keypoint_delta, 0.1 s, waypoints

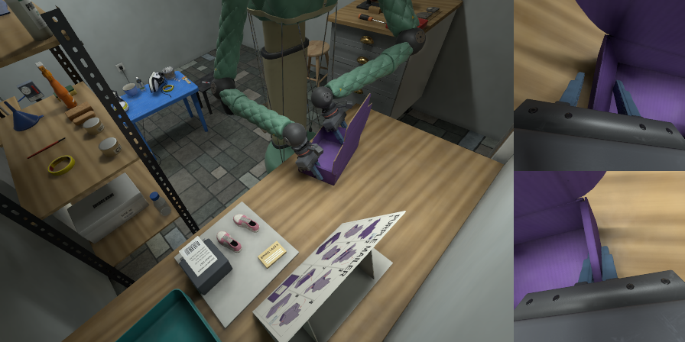R 148 833 660, 46 83 -32, -57 0 -82, 9. L 283 818 852, 48 81 -34, -57 0 -82, 51. Base. Camera 860, -10 76 65, 99 13 0

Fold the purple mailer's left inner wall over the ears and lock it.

R500520501503494494508495502 L504504505502500502497501495 B500500500
